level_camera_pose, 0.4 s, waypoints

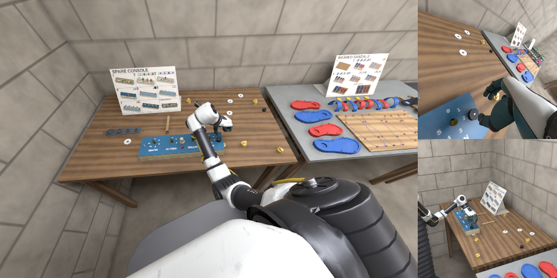R 68 578 500, 0 100 0, 81 0 59, 39, tips 15 20 124, 24 74 125, 6 74 125, -10 40 65, -22 40 58. Base. Head -25 52. Camera 704, 0 79 61, 100 0 0
R517645375500600500581500559039t500500500i500500500m500500500r500500500l500500500 B500500500 E500500

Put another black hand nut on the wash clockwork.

R536642394500600500545500589039i500499500r500500501l501499501 E501500
